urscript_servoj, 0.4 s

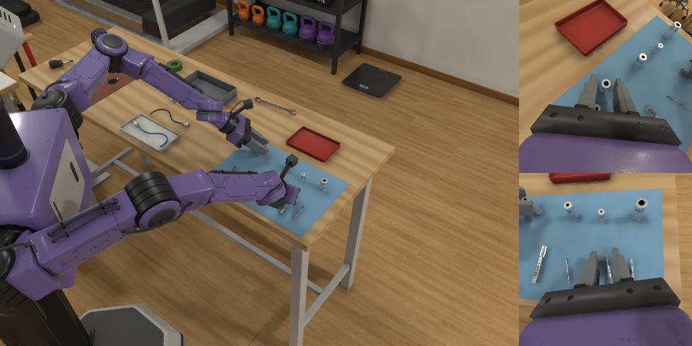R joints 107 -21 21 52 32 -23 128, 649 147 30, 36 56 -74, 84 -55 0, 26. L joints 103 74 54 107 35 32 49, 600 354 36, 74 -11 -66, -14 -99 0, 31. Torso joints 692. Camera 490 -774 1030, 6 71 -70, 99 -11 -3
servoj([1.8625, -0.3657, 0.3621, 0.9153, 0.5651, -0.4095, 2.2357]) # right
rq_move(185) # right
servoj([1.7912, 1.2924, 0.9451, 1.8753, 0.6086, 0.5558, 0.8519]) # left
rq_move(171) # left
set_torso([0.692])

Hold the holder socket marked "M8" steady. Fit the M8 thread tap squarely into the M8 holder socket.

servoj([1.8028, -0.3801, 0.3586, 0.8418, 0.4976, -0.4168, 2.2996]) # right
servoj([1.7753, 1.2873, 0.9466, 1.8696, 0.5871, 0.5467, 0.8756]) # left
